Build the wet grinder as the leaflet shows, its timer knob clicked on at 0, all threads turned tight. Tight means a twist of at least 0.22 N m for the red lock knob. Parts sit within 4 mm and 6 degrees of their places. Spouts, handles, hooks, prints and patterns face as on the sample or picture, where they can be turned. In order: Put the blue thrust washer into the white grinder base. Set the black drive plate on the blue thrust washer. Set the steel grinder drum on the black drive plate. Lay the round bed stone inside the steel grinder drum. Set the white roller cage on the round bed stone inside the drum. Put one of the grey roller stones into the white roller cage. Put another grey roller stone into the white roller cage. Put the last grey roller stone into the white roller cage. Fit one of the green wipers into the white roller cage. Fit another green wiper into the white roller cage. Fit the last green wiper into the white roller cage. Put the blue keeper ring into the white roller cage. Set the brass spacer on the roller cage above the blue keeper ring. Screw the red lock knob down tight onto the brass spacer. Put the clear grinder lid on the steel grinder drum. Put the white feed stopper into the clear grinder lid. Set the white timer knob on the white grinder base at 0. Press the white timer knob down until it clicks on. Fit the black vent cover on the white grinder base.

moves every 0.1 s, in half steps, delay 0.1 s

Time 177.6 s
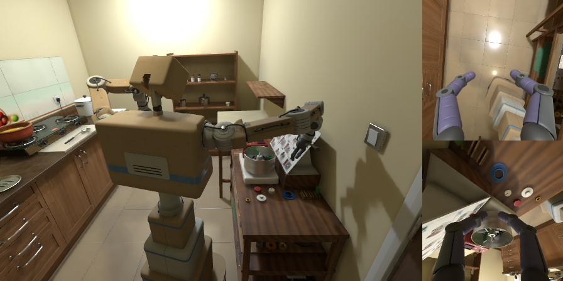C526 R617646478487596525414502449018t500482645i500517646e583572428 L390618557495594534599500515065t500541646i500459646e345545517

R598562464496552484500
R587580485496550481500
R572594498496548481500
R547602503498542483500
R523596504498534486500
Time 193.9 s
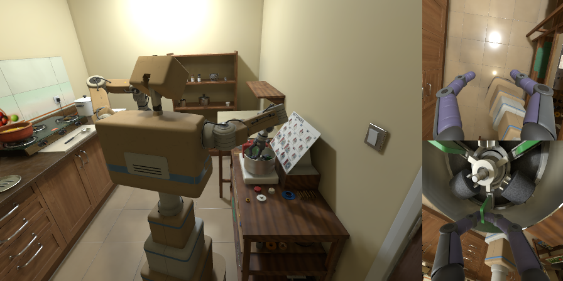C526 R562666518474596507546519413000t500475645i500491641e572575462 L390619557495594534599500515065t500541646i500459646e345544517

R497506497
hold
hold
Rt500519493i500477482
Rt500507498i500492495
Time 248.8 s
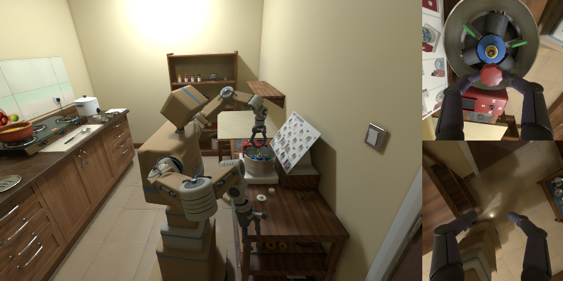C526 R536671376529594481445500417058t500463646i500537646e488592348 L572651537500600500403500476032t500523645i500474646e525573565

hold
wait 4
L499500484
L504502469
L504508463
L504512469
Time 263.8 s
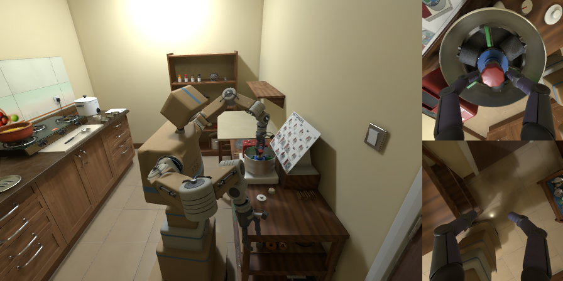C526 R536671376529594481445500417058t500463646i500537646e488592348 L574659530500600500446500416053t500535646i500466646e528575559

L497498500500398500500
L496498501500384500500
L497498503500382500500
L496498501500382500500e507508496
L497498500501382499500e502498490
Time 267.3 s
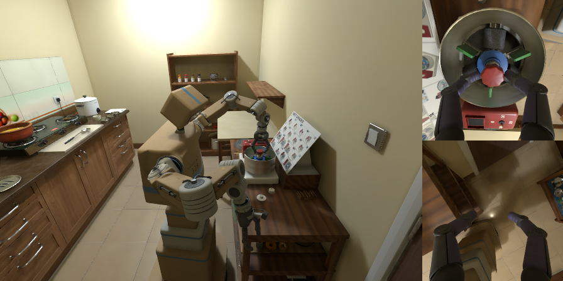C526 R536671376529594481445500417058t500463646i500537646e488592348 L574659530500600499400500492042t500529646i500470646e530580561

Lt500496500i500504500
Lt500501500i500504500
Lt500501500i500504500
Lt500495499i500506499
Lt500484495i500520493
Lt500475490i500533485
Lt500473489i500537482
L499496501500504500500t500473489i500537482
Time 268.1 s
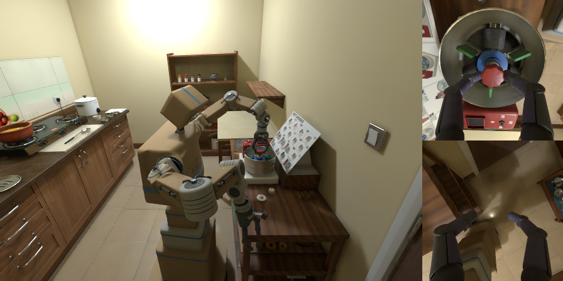C526 R536671376529594481445500417058t500463646i500537646e488592348 L574659530500600499400500492033t500525645i500475646e530580561

L499496501500520500500
L499496501500542500500
L499496501499574499500e495486488
L499496501499602499500
L499496501500614500500
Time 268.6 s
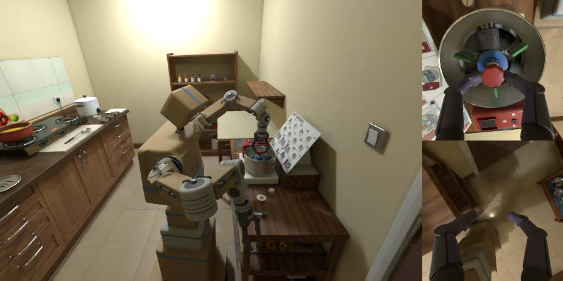C526 R536671376529594481445500417058t500463646i500537646e488592348 L574659530500600499405500531033t500525645i500476646e529577560

L499498501500618500500
L499496501500618500500e500496489
L499496501499618499500
L500498500499616499500e504504493
L500496500500620500500
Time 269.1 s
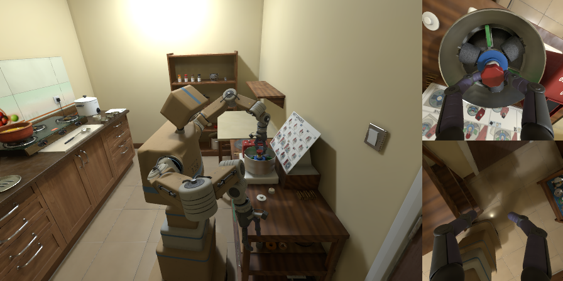C526 R536671376529594481445500417058t500463646i500537646e488592348 L574659530499600500481500598033t500525645i500476646e528576559

L500496500500618500500e506506492
L499496499499618499500
L499496499499618499500e502502496
L499496499501618499500e504506496
L499496499500618500500
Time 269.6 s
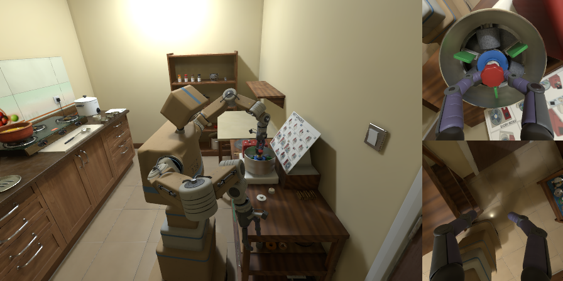C526 R536671376529594481445500417058t500463646i500537646e488592348 L574659530499600501577500564033t500525645i500476646e528576558

L499496499500618500500e502500496
L499496499499618499500e501502499
L499496499499616499500
L497496500500618500500e503502497
L496496498500616500500
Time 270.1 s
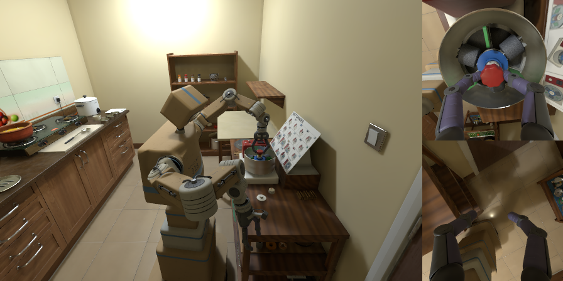C526 R536671376529594481445500417058t500463646i500537646e488592348 L575659530500600501593500464032t500525645i500475646e528575559

L497498500500620500500e503504497
L497496500500620500500e504508499
L497496500500618500500
L497498500500618500500e503504497
L497496500500618500500
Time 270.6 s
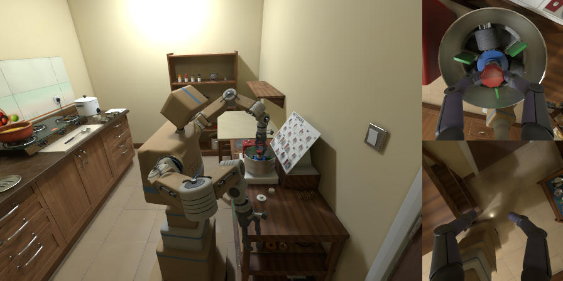C526 R536671376529594481445500417058t500463646i500537646e488592348 L575659530501600500513500401032t500525645i500476646e528576559

L497496500500616500500e503504497
L496496501500596500500
L496496501500566500500
L497496500500536500500
hold
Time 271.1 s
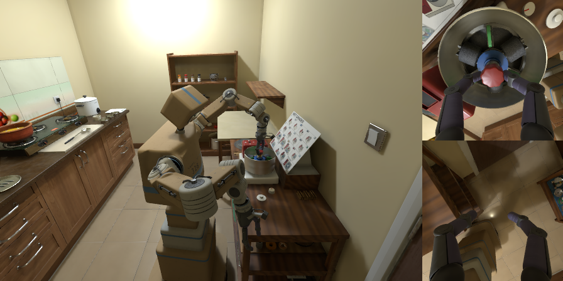C526 R536671376529594481445500417058t500463646i500537646e488592348 L575659530501600500436500423032t500525645i500475646e528575559

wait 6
Lt500486496i500520494
Lt500501500i500501500
Lt500502500i500498500
Lt500504500i500497500
Lt500507500i500493500
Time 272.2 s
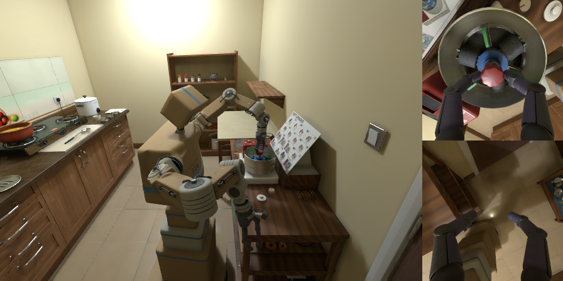C526 R536671376529594481445500417058t500463646i500537646e488592348 L575659529501600500435500424039t500528646i500472646e528575559

Lt500507500i500492500
L497496503i500494500
hold
L497498503500490500500i500499500
L497498500500472500500
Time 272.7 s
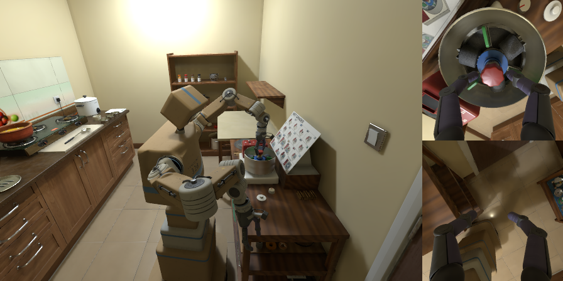C526 R536671376529594481445500417058t500463646i500537646e488592348 L574659530500600500437500423052t500534646i500465646e528575559

L497498500500444500500
L497498500500412500500
L497498500500392500500
L499498501500386500500
L496498501500388500500e506506497
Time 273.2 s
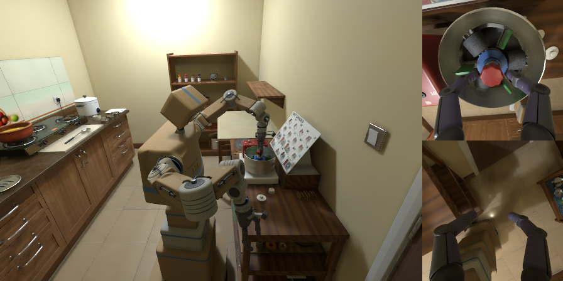C526 R536671376529594481445500417058t500463646i500537646e488592348 L575659529500600500509500400052t500534646i500465646e530579560

L497498500500386500500
L497498500500384500500e503502492
L499500501500388500500e502500490
L497496500501386499500e502500490
L497496500501386499500e503502492
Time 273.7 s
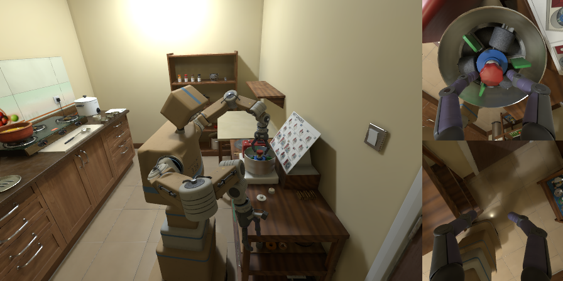C526 R536671376529594481445500417058t500463646i500537646e488592348 L575659529500600501590500457052t500534646i500465646e530579560

L497498500500386500500e503502492
L499498501500384500500e503502492
L497498503500386500500e504504493
L497498503500384500500e502500493
L499498501500386500500
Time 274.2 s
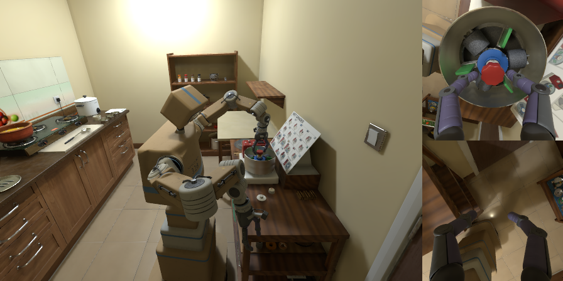C526 R536671376529594481445500417058t500463646i500537646e488592348 L575659529500600501583500556052t500534646i500465646e530578559

L499498501500386500500e503502494
L497498503500398500500
L496496501500422500500e499498496
L496498501500448500500
L497498500500478500500
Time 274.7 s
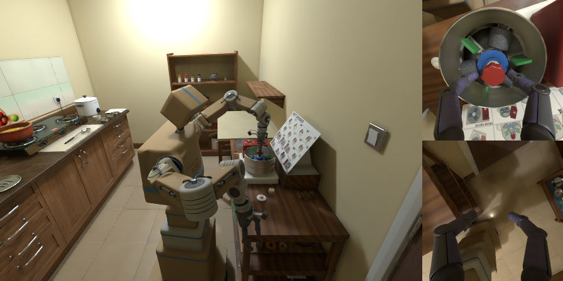C526 R536671376529594481445500417058t500463646i500537646e488592348 L574659529499600501518500598052t500534646i500465646e530578559

hold
hold
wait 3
L497500503
hold
hold
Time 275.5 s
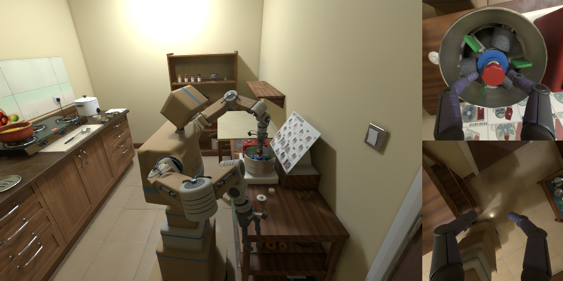C526 R536671376529594481445500417058t500463646i500537646e488592348 L574659530499600500515500599052t500534646i500465646e530579559

hold
Lt500496500i500505500
hold
Lt500496500i500505500
Lt500496500i500505500
Lt500496500i500505500
Lt500496500i500505500
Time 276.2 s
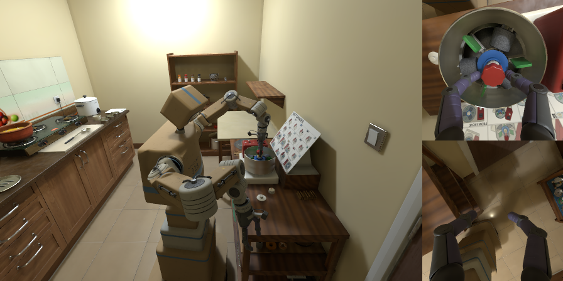C526 R536671376529594481445500417058t500463646i500537646e488592348 L574659530499600501515500599041t500529646i500472646e530579559

Lt500501500i500504500
Lt500499500i500501500
Lt500489497i500515495
Lt500478493i500529489
Lt500473489i500537482
hold
L497496500499510499500t500475491i500534485
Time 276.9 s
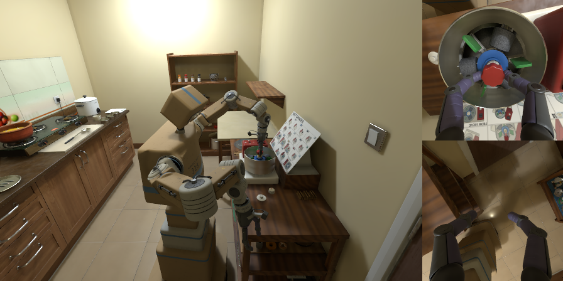C526 R536671376529594481445500417058t500463646i500537646e488592348 L575660530499600501515500599033t500526645i500476646e530579559

L497496500499528499500t500482494i500526490
L497496500500554500500t500488497i500518495e496490487
L497496500500580500500
L497496500500598500500
L497498500500604500500
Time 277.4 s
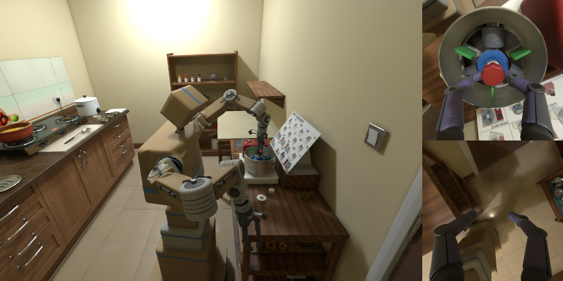C526 R536671376529594481445500417058t500463646i500537646e488592348 L575659529499600500565500576034t500526646i500475646e529576558

L499498501500604500500t500484495i500522492e502502496
L499498501499602499500t500482494i500526490
L499498501499604499500t500485495i500522492e504506502
L499498501500602500500t500483494i500526490
L499498501500604500500t500480493i500530488e504504496
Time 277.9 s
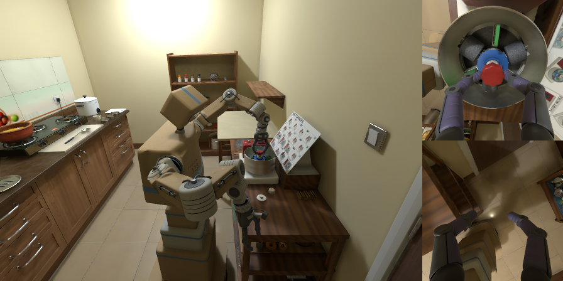C526 R536671376529594481445500417058t500463646i500537646e488592348 L574660530500600501600500493034t500526645i500475646e528576558

L499496501501602499500t500478492i500534485
L499496501499604499500t500475490i500537482e503504500
L499496501499604499500t500474489i500539481
L499496501499604499500e503504500
L499496501500602500500e504506499
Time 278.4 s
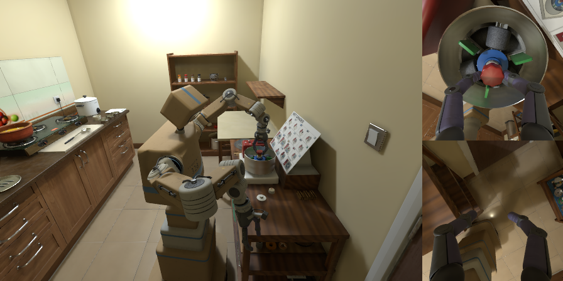C526 R536671376529594481445500417058t500463646i500537646e488592348 L574660530501600500554500416033t500525645i500475646e528576559

L500496500500594500500
L500496500499576499500e502500496
L497496500499552499500
L497496500500526500500
L497496500
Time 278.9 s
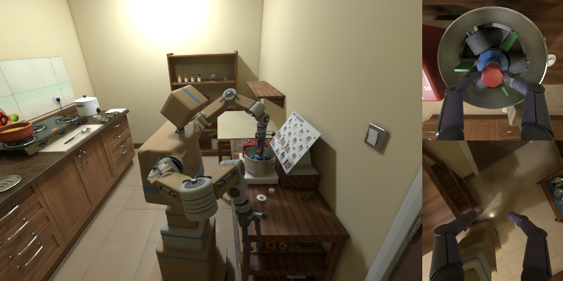C526 R536671376529594481445500417058t500463646i500537646e488592348 L575660530501600500499500400033t500525645i500475646e528576559

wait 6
L496494498t500487496i500521493
Lt500500501i500501500
Lt500502500i500498500
L497496500t500504500i500497500
Lt500511499i500491499
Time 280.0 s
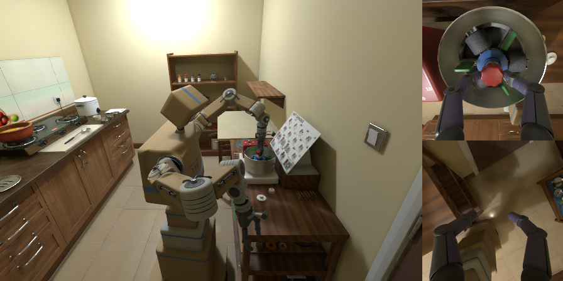C526 R536671376529594481445500417058t500463646i500537646e488592348 L574659529501600500498500400038t500526646i500472647e528575559

Lt500511500i500488499
Li500491500
Li500496500
hold
Li500501500
hold
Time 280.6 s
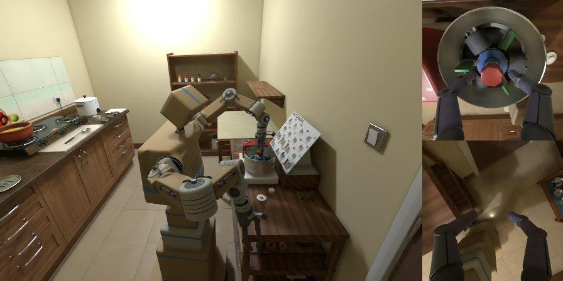C526 R536671376529594481445500417058t500463646i500537646e488592348 L574659529500600500498500400059t500538646i500462647e528575559

L499496501
L499494501
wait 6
L497500503
hold
hold
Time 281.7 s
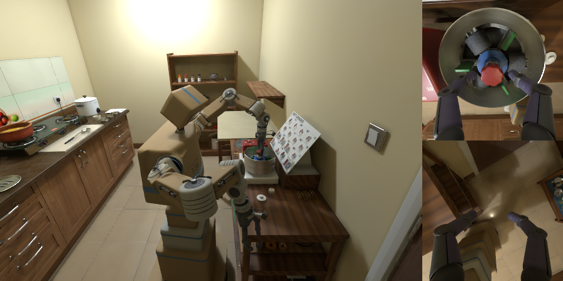C526 R536671376529594481445500417058t500463646i500537646e488592348 L575659530500600500498500400059t500538646i500462647e528575559

hold
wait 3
L499476501499498499500t500504500i500497500
L498454510500496497500
L503446544500484492500
L507452584499472484500
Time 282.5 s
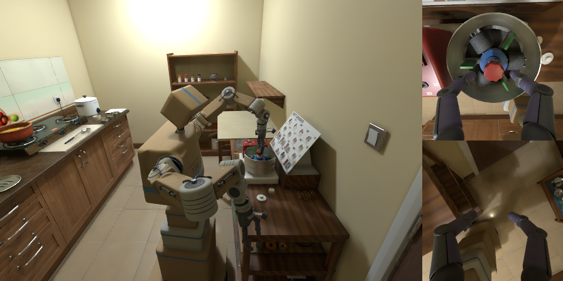C526 R536671376529594481445500417058t500463646i500537646e488592348 L575652533504600500503500400065t500541646i500460647e525572561

L511462615499464476500
L514474629500458473500
L516488632501456472500
L519498632504452472500
L519510627504452475500e473540568
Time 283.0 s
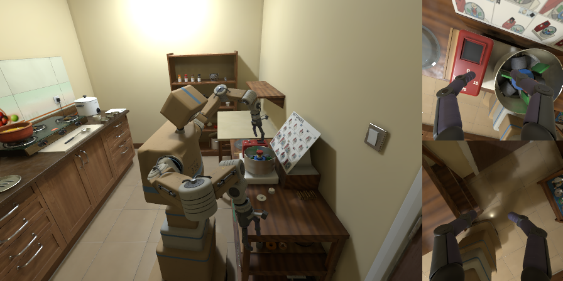C526 R536671376529594481445500417058t500463646i500537646e488592348 L580647566526597506539495408065t500542646i500460647e513574584

L518520628504452477500
L515530625505452482500
L514538624508452485500e497548535
L508546623509452489500e506548524
L503550620509454495500e514546515
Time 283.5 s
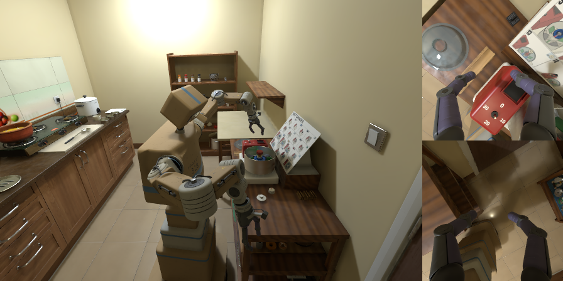C526 R536671376529594481445500417058t500463646i500537646e488592348 L584656599534591523573489433065t500542646i500460647e509587597

L496554616510458499500e521548508
L487558616511460503500e521552505
L475560614511464506500e520552504
L466558611511468506500e515552505
L458554602510474505500e505544509
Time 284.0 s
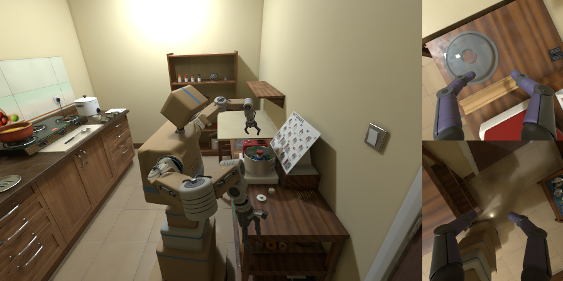C526 R536671376529594481445500417058t500463646i500537646e488592348 L579671630520590539592496461065t500542646i500460647e513600600

L456546588508480503500e498544513
L462532565507488502500
L472518540506492500500
L485506516
L493500504
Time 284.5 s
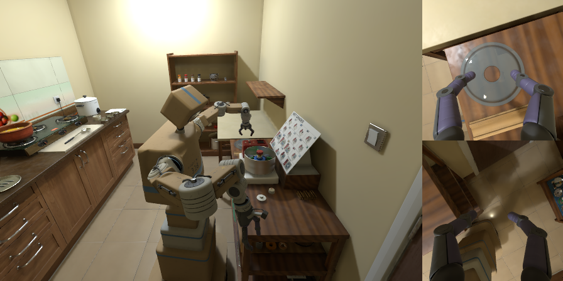C526 R536671376529594481445500417058t500463646i500537646e488592348 L571680646514588545596500472065t500542646i500460647e511607603

hold
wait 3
L499494496
hold
L499494496
hold
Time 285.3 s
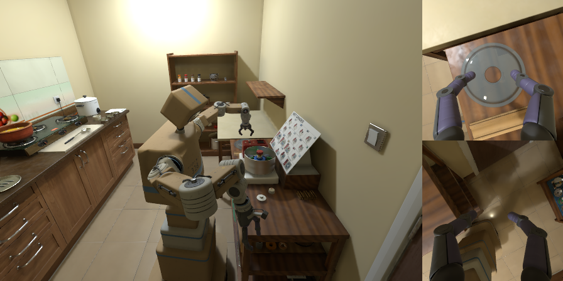C526 R536671376529594481445500417058t500463646i500537646e488592348 L571680645514588545596500472065t500542646i500460647e511606603

hold
hold
hold
hold
L496496498
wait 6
L497518497
L497540497
L499556499
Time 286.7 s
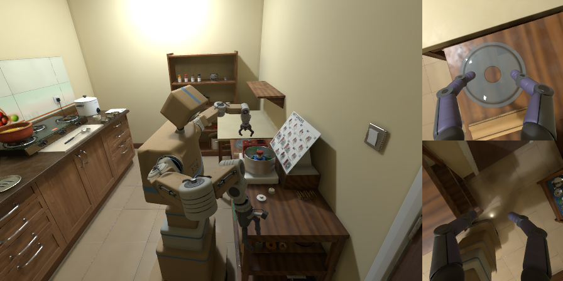C526 R536671376529594481445500417058t500463646i500537646e488592348 L571684645514588545596500472065t500542646i500460647e511608603

L499556499499500501500
L497542497
Re501498501 L496526498e506522497
L497512497
hold
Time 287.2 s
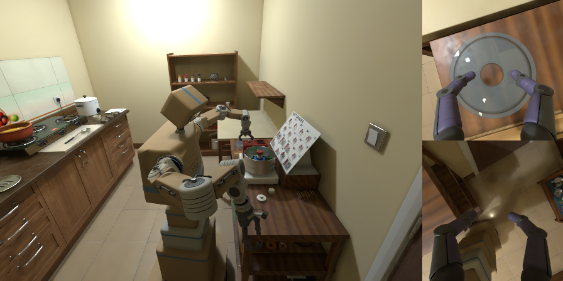C526 R536671376529594481445500417058t500463646i500537646e488592348 L571694645513589545596500472066t500542646i500460646e513614602

hold
hold
Lt500495500i500505500
hold
Lt500495500
Lt500495500i500505500
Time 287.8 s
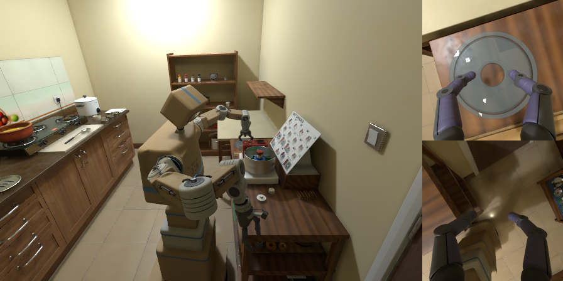C526 R536671376529594481445500417058t500463646i500537646e488592348 L571694645513589545596501472059t500537646i500461646e513614602

Li500505500
Lt500495500i500500501
Lt500496500i500499500
Lt500496500
Lt500496499i500508499
Lt500485496i500525495
Lt500475492i500539488
Lt500473490i500539486
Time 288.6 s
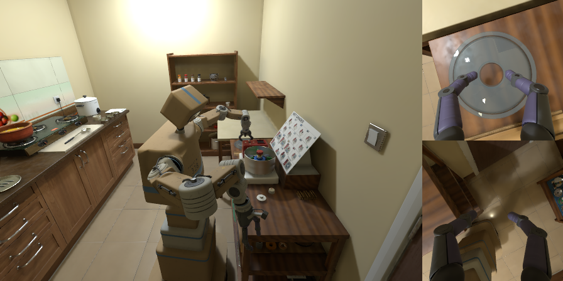C526 R536671376529594481445500417058t500463646i500537646e488592348 L571694645513589545596500472047t500530645i500467646e513614602

Lt500470489i500540485
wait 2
L497482500501502499500
L500466497501506499500
L509446486499510499500
L518432475499516499500
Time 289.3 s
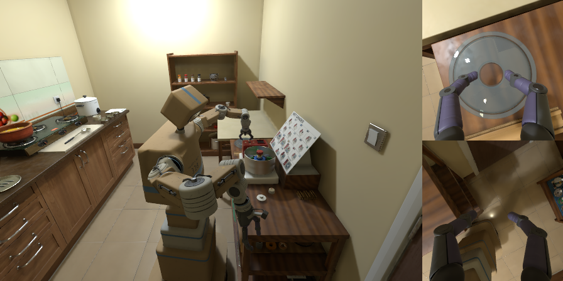C526 R536671376529594481445500417058t500463646i500537646e488592348 L572689644515588544595500468046t500529645i500466646e511611603

L525418466499522499500
L527412459496526498500
L527412453496528498500
L527412447497528497500
L526418443497528497500
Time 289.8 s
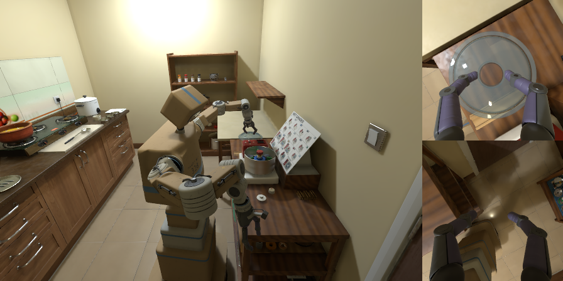C526 R536671376529594481445500417058t500463646i500537646e488592348 L580668633526589537585497447046t500529645i500466646e510603603

L525420439496528496500
L524422434496530496500e505458485
L522424430496530496500e503458483
L517428424496530496500e501456483
L514434418497528497500e501458480
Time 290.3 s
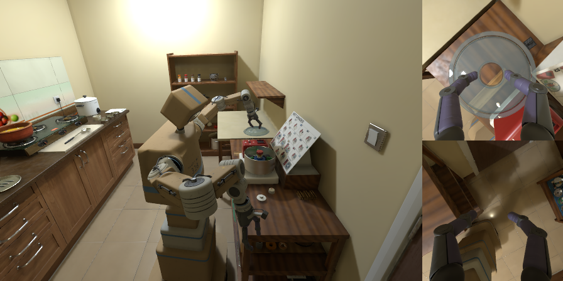C526 R536671376529594481445500417058t500463646i500537646e488592348 L587648616538589525567492426046t500529645i500466646e509593600

L512440416499526496500e502458479
L507448411500526497500e504464477
L503452407500526497500e504466477
L499458402499524499500e504462475
L495466401501522499500e501458472
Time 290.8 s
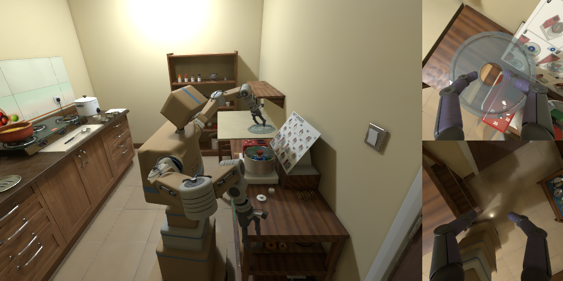C526 R536671376529594481445500417058t500463646i500537646e488592348 L590636592545588515548490413046t500529645i500466646e509583595

L488476399503522500500e502460470
L481484400503518500500e507470472
L475492400503516503500t500472490i500541484e510476469
L471498401504516502500e508470465
L465504404506514503500e508470462
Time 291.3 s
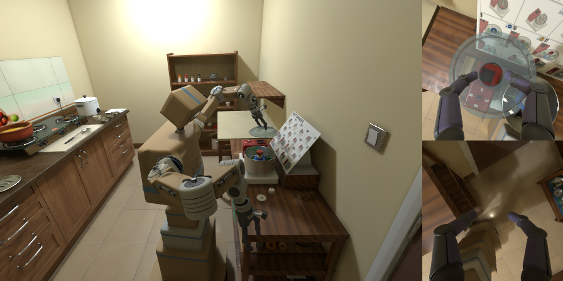C526 R536671376528594481445500417058t500463646i500537646e488592348 L586633566547588511533495406046t500529645i500466646e510574588

L461510405504512504500e514474459
L460518407504510504500e520480457
L461522408503508503500e519476447
L464526411503506503500e516472438
L470526418
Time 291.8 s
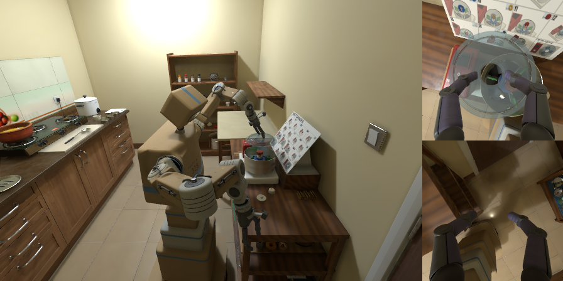C526 R536671376528594481445500417058t500463646i500537646e488592348 L577638541546588512525500403046t500529645i500466646e513567575

L478524433501502501500
L485518451
L490510468
L493504484499502501500
hold
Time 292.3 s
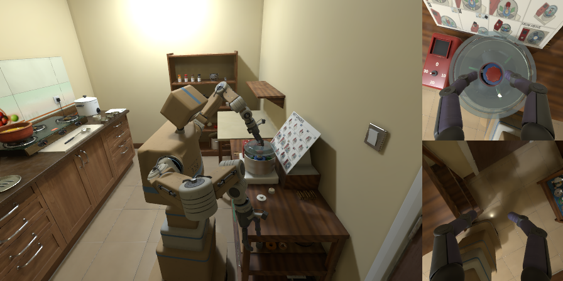C526 R536671376529594481445500417058t500463646i500537646e488592348 L574643529545589512524501403046t500529645i500466646e517566566

hold
hold
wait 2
L498498504
hold
hold
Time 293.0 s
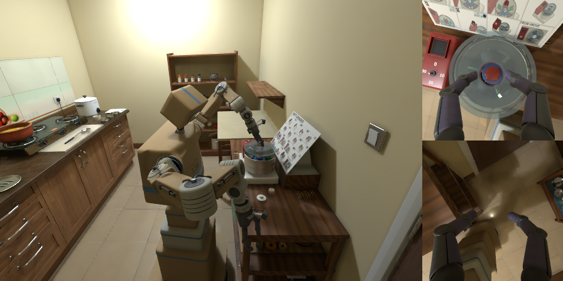C526 R536671376529594481445500417058t500463646i500537646e488592348 L574643529545589511524501403046t500529645i500466646e517566566

hold
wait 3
L497512500
L497526497501500499500
L497530497
L499522499
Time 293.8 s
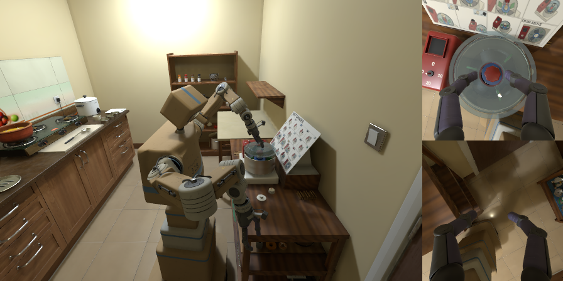C526 R536671376529594481445500417058t500463646i500537646e488592348 L574647529545588512524501403046t500529645i500466646e520568565

L499518501
L497516503
hold
hold
hold
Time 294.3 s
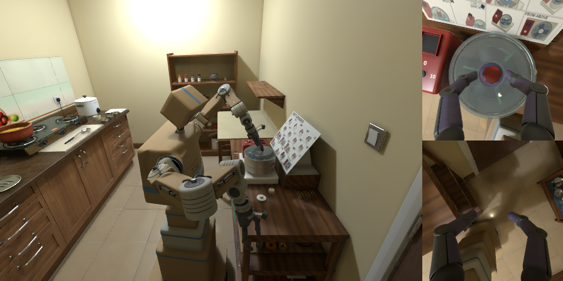C526 R536671376529594481445500417058t500463646i500537646e488592348 L574651529545588512524501403046t500529645i500466646e521570565

L497498500t500485496i500522495
Lt500500499i500501500
Lt500502500i500498500
Lt500504500i500497500
Lt500512500i500491500
Lt500513500i500490500
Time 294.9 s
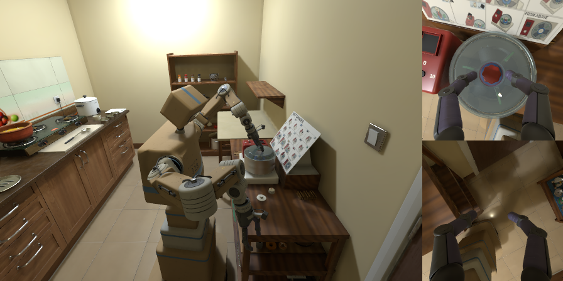C526 R536671376529594481445500417058t500463646i500537646e488592348 L574651529545588512524501403054t500533645i500463646e521570565

Lt500508500i500495500
hold
L499496501i500501500
L499494501
Li500501500
